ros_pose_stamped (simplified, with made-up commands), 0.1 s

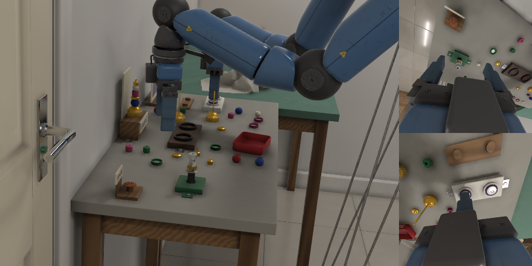R 334 -620 48, 0 -1 -100, -27 -96 1, 0. L 547 -53 154, 0 0 -100, 0 -100 0, 94. Base. Camera 709 1283 581, -17 -93 -32, -99 15 7
right_pose: {position: {x: 0.3343, y: -0.6205, z: 0.0484}, orientation: {x: 0.991, y: -0.134, z: 0.001, w: 0.003}}
right_gripper: {position: 0.0000}
left_pose: {position: {x: 0.5466, y: -0.0531, z: 0.1544}, orientation: {x: 1.000, y: 0.000, z: 0.000, w: 0.000}}
left_gripper: {position: 0.0940}
base: {forward: 0.0000, left: 0.0000, turn_left: 0.000}

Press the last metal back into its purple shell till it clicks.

right_pose: {position: {x: 0.3286, y: -0.6246, z: 0.0849}, orientation: {x: 0.991, y: -0.134, z: 0.001, w: -0.001}}
right_gripper: {position: 0.0400}
left_pose: {position: {x: 0.5475, y: -0.0541, z: 0.1549}, orientation: {x: 1.000, y: 0.000, z: 0.000, w: 0.000}}
base: {forward: 0.0004, left: -0.0005, turn_left: 0.000}
